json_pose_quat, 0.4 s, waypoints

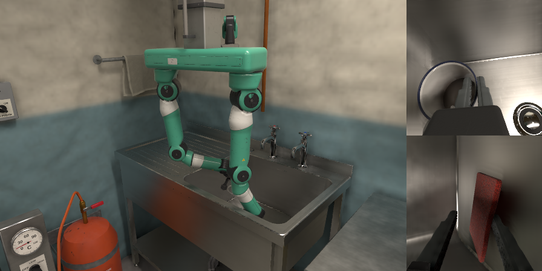R 101 -43 672, 21 80 -57, -14 -55 -82, 53. L 299 -39 778, 68 -12 -72, -18 -98 -1, 8. Base. Camera -950 -739 1552, 74 59 -32, 61 -79 -3
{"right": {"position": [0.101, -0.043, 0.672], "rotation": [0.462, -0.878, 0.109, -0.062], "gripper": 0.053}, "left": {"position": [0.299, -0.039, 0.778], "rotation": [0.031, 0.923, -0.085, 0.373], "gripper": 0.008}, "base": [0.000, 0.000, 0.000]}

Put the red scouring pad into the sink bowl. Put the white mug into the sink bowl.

{"right": {"position": [0.099, -0.047, 0.669], "rotation": [0.462, -0.878, 0.110, -0.061], "gripper": 0.058}, "left": {"position": [0.293, -0.039, 0.696], "rotation": [0.048, 0.921, -0.120, 0.366], "gripper": 0.000}}
